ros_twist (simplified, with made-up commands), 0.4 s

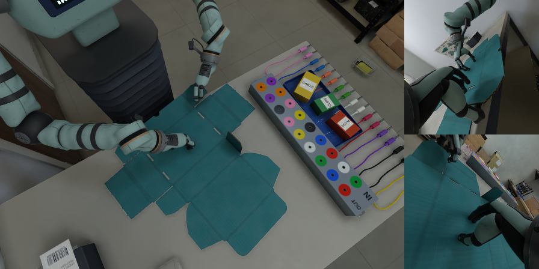R 432 -34 15, 1 0 -100, 51 86 1, 38, tips 14 16 104, 18 65 105, 4 67 105. L 338 135 24, 17 -25 -95, -52 80 -30, 29, tips 13 -10 91, 13 -68 92, 5 -36 62. Base. Camera 638 -114 697, -26 22 -94, 66 75 0

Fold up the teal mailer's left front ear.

right_twist: {linear: {x: 0.000, y: 0.000, z: 0.000}, angular: {x: 0.00, y: 0.00, z: 0.00}}
right_gripper: {position: 0.039}
right_thumb: {thumb_x: -0.004, thumb_y: -0.009, thumb_z: 0.002}
right_index: {index_x: 0.001, index_y: 0.005, index_z: 0.000}
right_middle: {middle_x: 0.000, middle_y: 0.000, middle_z: 0.000}
left_twist: {linear: {x: 0.002, y: -0.089, z: 0.080}, angular: {x: -0.21, y: -0.13, z: 0.00}}
left_gripper: {position: 0.028}
left_thumb: {thumb_x: 0.000, thumb_y: 0.000, thumb_z: 0.000}
left_index: {index_x: 0.000, index_y: 0.000, index_z: 0.000}
left_middle: {middle_x: 0.000, middle_y: 0.000, middle_z: 0.000}
cmd_vel: {linear: {x: 0.000, y: 0.000}, angular: {z: 0.000}}
